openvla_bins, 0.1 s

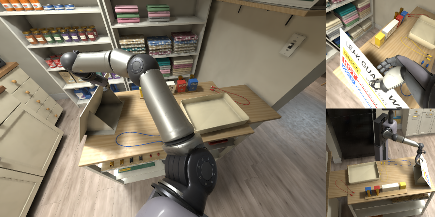R -347 -124 593, -56 27 79, 83 8 56, 35, tips 13 15 104, 18 63 105, 3 63 105, -11 64 102. Base. Head -58 49. Camera 1472, 0 -66 -75

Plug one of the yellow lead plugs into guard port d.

133 125 121 128 128 128 112 128 128 128 128 128 128 128 128 128 128 128 128 128 128 128 128 128
